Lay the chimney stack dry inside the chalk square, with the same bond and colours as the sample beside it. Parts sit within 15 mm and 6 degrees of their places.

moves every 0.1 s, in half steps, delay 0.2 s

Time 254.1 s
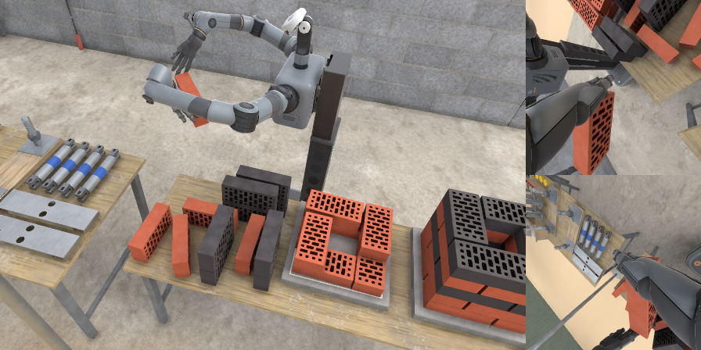C546 R412707621456504410473595518026t558603574i533642597m506650606r477653585e503710715 L414732563458575551413451500028t558397574i533358596m506347601r478357597e490696505

Lr503522518 B500500487
Lr503521518 B500500490
Lr503521518 B500500493
Lr503522518
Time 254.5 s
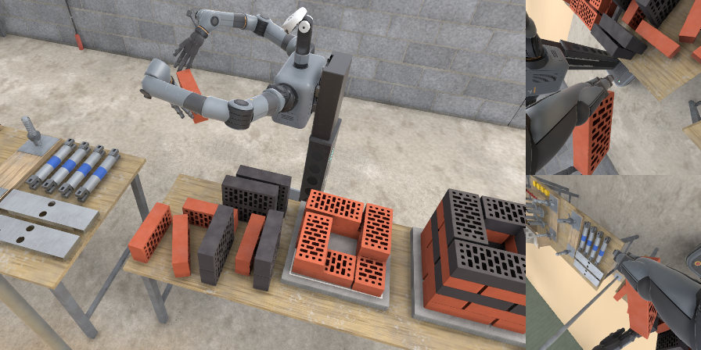C546 R413707628452504412473595519026t558603574i533642597m506650606r477653585e507710718 L412732570460575553413451504028t558397574i533358596m506347601r478356597e486696509

Rm500499500 Lr503522519 B496500500
Rm500503496 Lr503522519 B490500501
Rm500504495 Lr503522519 B482500501
L504482518r503522518 B475500501
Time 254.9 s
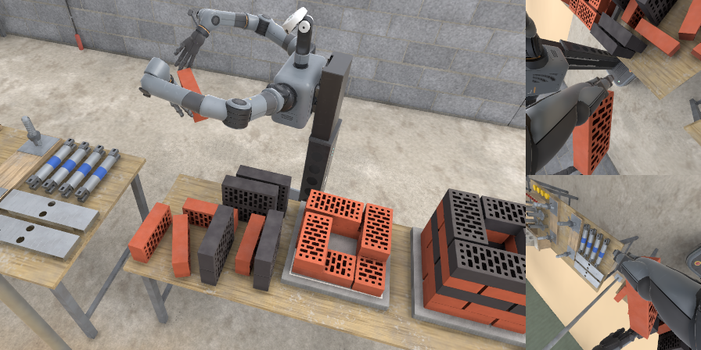C546 R413708628451504413474595519025t558603574i533642597m506648608r477653585e509710717 L413733570460575553413451504028t558397574i533358596m506347601r478356597e487696508

Lr503522518 B468500501
Lr503522518 B462500501
B456500501
Rm500499500 Lr503521518 B450500500
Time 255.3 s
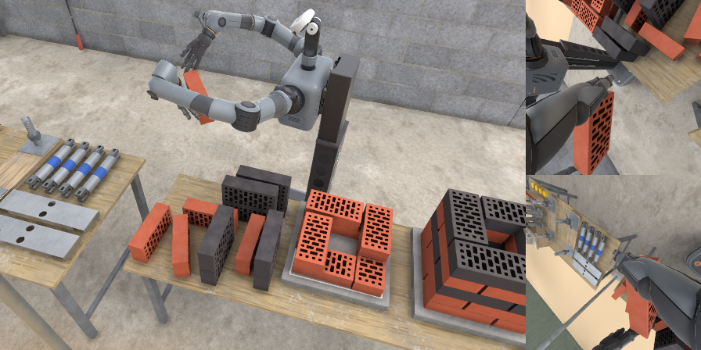C546 R427707623452504413473595519027t558603574i533642597m506650605r477653585e522710712 L426733564460575553413451504028t558397574i533358596m506347601r478356597e499696503

Rm500503496 Lr503521518 B445500500
Lr503521517 B441500500
Lr503521518 B437500500
Lr503522518 B434500500
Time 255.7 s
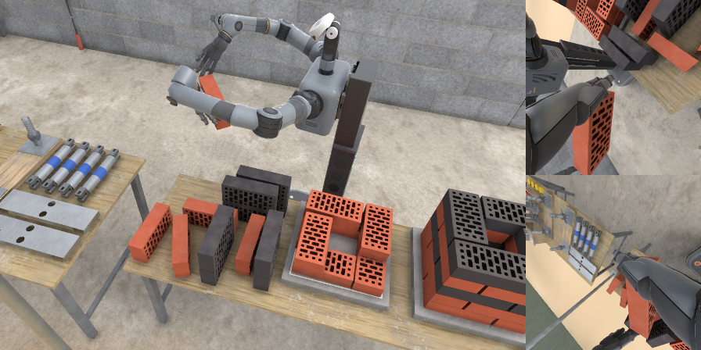C546 R445707615452504413474595519026t558603574i533642597m506648607r477653585e544710703 L445733557460575553413451504028t558397574i533358596m506347601r478356597e521696494

Lr503521518 B431500500
Lr503521518 B430500501
Rm500499500 Lr503521517 B429500501
Rm500503496 Lr503522518 B429500501
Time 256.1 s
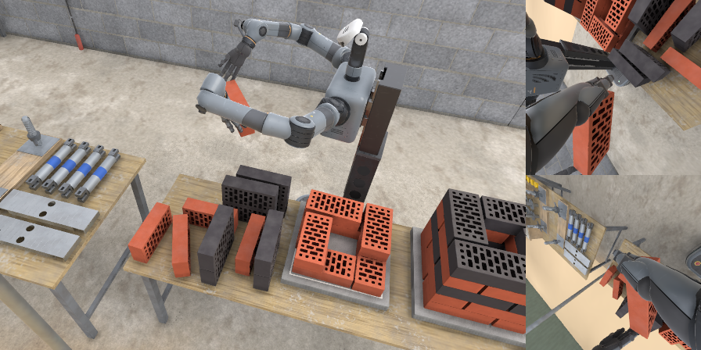C546 R473707604452504413474595519026t558603574i533642597m506650606r477653585e571710692 L472733546460575553413451504028t558397574i533358596m506347601r478356597e549696483

Lr503522518 B429500500
Lr503522518 B431500500
B433500500
Lr503521517 B436500500
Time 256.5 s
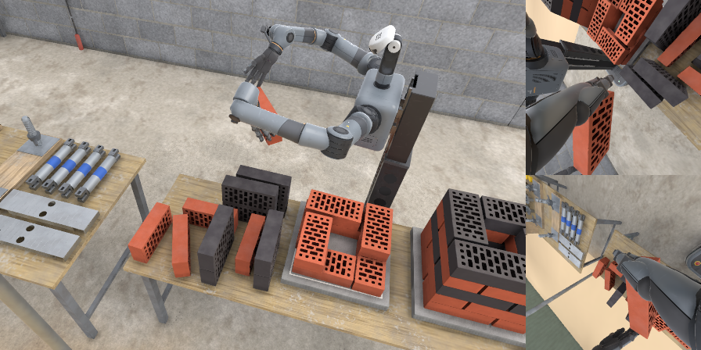C546 R506707591452504412473595519026t558603574i533642597m506649606r477653585e600710681 L505732532460575553413451504028t558397574i533358596m506347601r478356597e579696472

Lr503521517 B439500500
Lr503521517 B444500500
Lr503522518 B448500501
Lr503522518 B454500501
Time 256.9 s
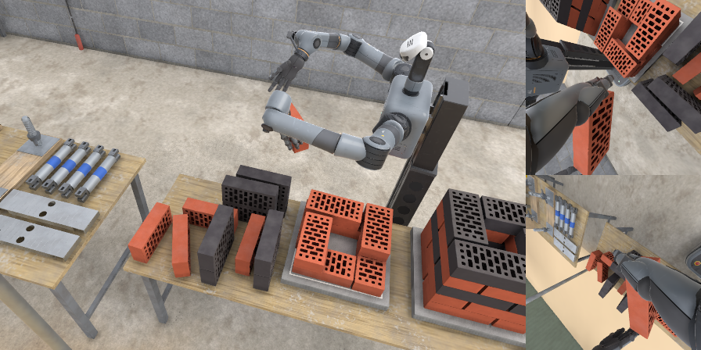C546 R528707582452504412473595519026t558603574i533642597m506649606r477653585e625710671 L528732524460575553413451504028t558397574i533358596m506347601r478356596e604696462

Lr503522518 B460500500
Lr503522518 B466500500
Lr503522519 B472500500
Lr503522519 B480500500
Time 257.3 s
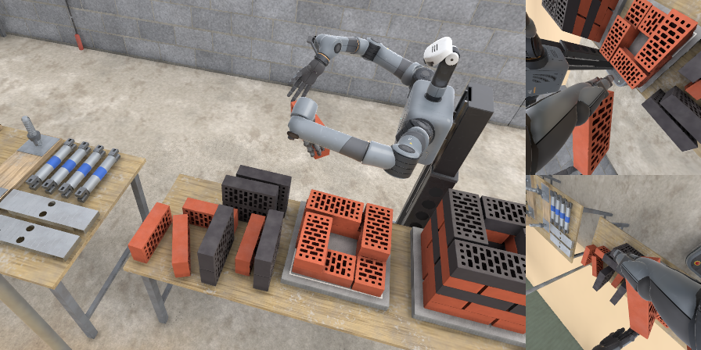C546 R547707574452504412473595519026t558603574i533642597m506649606r477653585e642710664 L546732516460575553413451504028t558397574i533358596m506347601r478355596e621696455

Lr503522519 B487500500
Lr503523519
Lr503523520 B499500507
Lr503524520 B501500521
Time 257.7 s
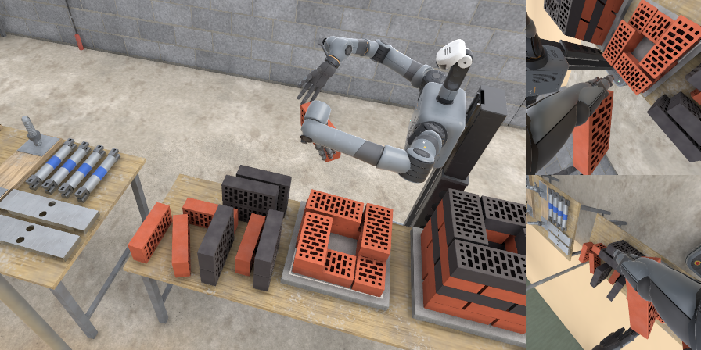C546 R554707571452504412473595519026t558603574i533642597m506649606r477653585e648710662 L554732513460575553413450504028t558397574i533358596m506347601r478355596e627696452

L496486517r503524520 B500500540
R519478455 Lr503523519 B500500555
Lr503522518 B500500565
Lr503522517 B500500567
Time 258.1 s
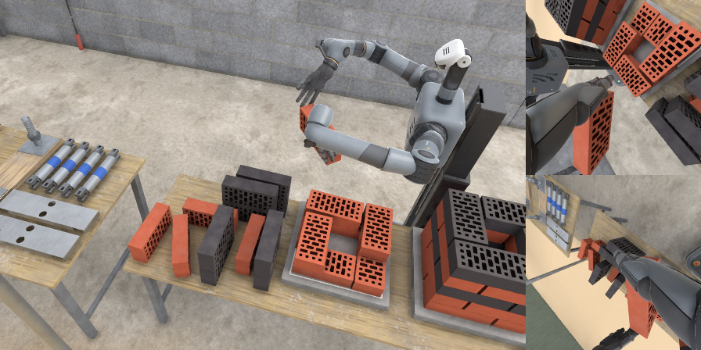C546 R552707557461504408472595516026t558603574i533642597m506650606r477653584e637709656 L557732499455575548413451495028t558397574i533358596m506347601r478356598e637696445

R521482465 Lr503522517 B500500565
L493484524r503522517 B500500556
R523480474 Lr503522518 B500500544
Lr503522518 B500500528
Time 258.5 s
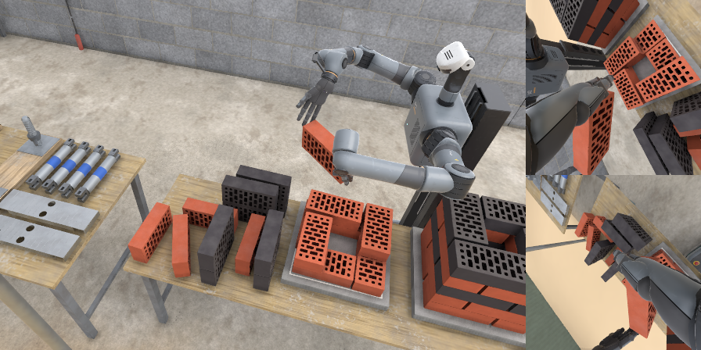C546 R555707527480504402470595511026t558603574i533642597m506650606r477653585e618709641 L572733471446575539416451478028t558397574i533358596m506347601r478356597e660697435

R525480476 L491484523r503522518 B500500511
R524480480 L487484525r503522518
R525480482 Lr503522518
Lr503522518
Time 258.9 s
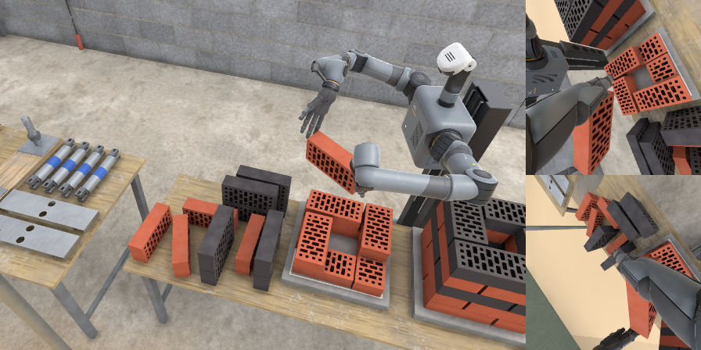C546 R556707519485504401469595508026t558603574i533642597m506650606r477653585e614710636 L576732464444575536417451474028t558397574i533358596m506347601r478356597e666696433

Rm500499500 Lr503521518
Rm500503496 Lr503521518
Rm500504495 Lr503521518
Lr503522519
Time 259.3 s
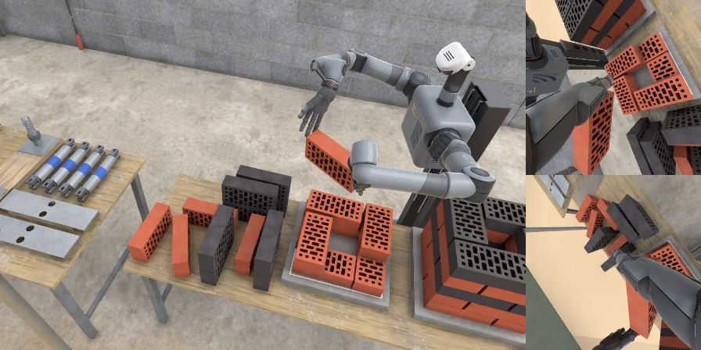C546 R556707521484504401469595509026t558603574i533642597m506648608r477653585e614710637 L575732466444575536417451474028t558397574i533358596m506347601r478356597e665696433

Lr503523519
Lr503523520
Rm500499500 Lr503523520
Rm500503496 Lr503523519
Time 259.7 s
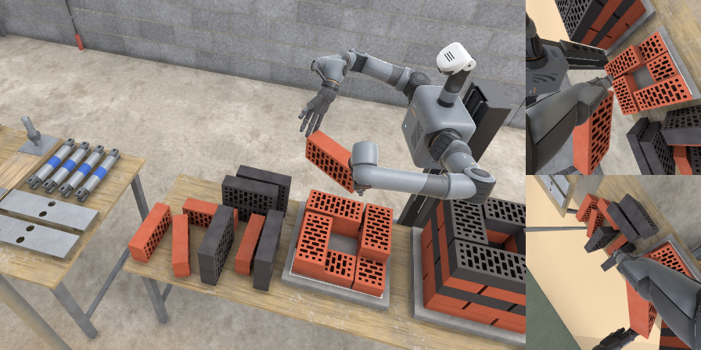C546 R556707520485504401469595508027t558603574i533642597m506650605r477653585e614710637 L576732466444575536417451474028t558397574i533358596m506347601r478355596e665696433

Lr503523519
Lr503523519 B500500508
Lr503523518 B500500521
R528480469 L491486516r503522518 B500500536
